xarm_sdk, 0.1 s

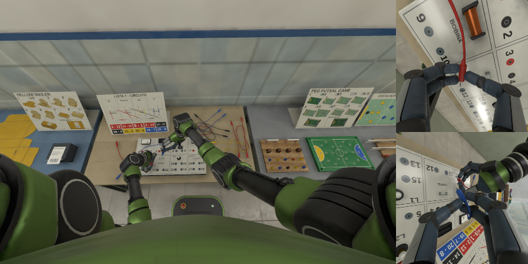R 428 197 159, -39 71 -59, -9 61 79, 0, tips 0 -7 143, 12 13 147, -12 1 143. L 364 292 66, -1 0 -100, 89 -45 -1, 7, tips 0 12 128, 12 -12 130, -12 -12 130. Base. Head 0 62. Camera 96 0 1004, 47 0 -88, 0 -100 0
right.set_servo_cartesian([428.0, 197.0, 159.5, 126.7, -9.6, -158.5])
right.set_gripper_position(0)
right.move_thumb(0.0, -7.1, 143.3)
right.move_index(11.5, 13.1, 147.2)
right.move_middle(-11.5, 1.3, 142.8)
left.set_servo_cartesian([364.2, 291.9, 65.7, -179.6, 0.1, 63.2])
left.set_gripper_position(45)
left.move_thumb(0.0, 12.1, 127.8)
left.move_index(11.5, -11.6, 130.1)
left.move_middle(-11.5, -11.8, 129.8)
base.move(0.0, 0.0, 0.0)
head.move(0.0, 62.0)

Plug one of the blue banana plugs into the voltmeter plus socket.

right.set_servo_cartesian([428.2, 197.1, 159.3, 126.7, -9.6, -158.5])
right.move_thumb(0.0, 2.2, 139.0)
right.move_index(11.5, -0.4, 141.8)
right.move_middle(-11.5, -0.3, 141.9)
left.set_servo_cartesian([370.0, 286.5, 44.6, -180.0, -0.1, 62.5])
left.set_gripper_position(0)
left.move_thumb(0.0, 7.9, 125.8)
left.move_index(11.5, -7.6, 128.3)
left.move_middle(-11.5, -8.1, 128.1)
base.move(0.0, -0.1, 0.0)
